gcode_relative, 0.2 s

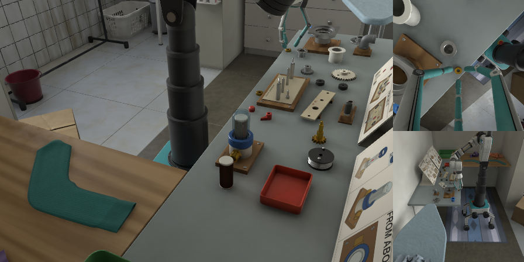R 334 243 852, 0 0 -100, -99 -11 0, 34, tips 0 -24 200, 21 12 200, -20 12 200. Base. Camera 543 -1124 1377, -34 76 -56, 92 38 -5

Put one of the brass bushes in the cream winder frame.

G91 G1 X-0.2 Y0.4 Z-10.2 A0.0 B0.0 C0.0 S34.3
